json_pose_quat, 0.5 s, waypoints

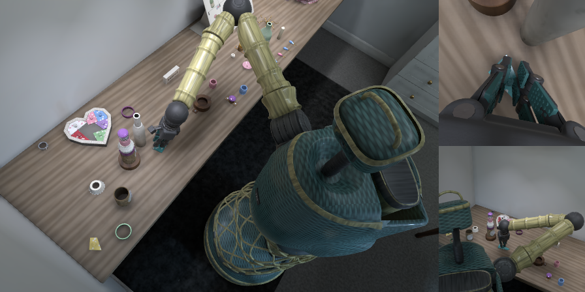R 557 -306 37, 29 2 -96, 6 -100 0, 14. Base. Camera 538 294 1154, -19 -45 -87, -98 8 17
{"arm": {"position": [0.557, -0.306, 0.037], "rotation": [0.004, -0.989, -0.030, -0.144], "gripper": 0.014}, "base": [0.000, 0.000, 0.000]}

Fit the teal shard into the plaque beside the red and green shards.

{"arm": {"position": [0.549, -0.324, 0.121], "gripper": 0.008}}
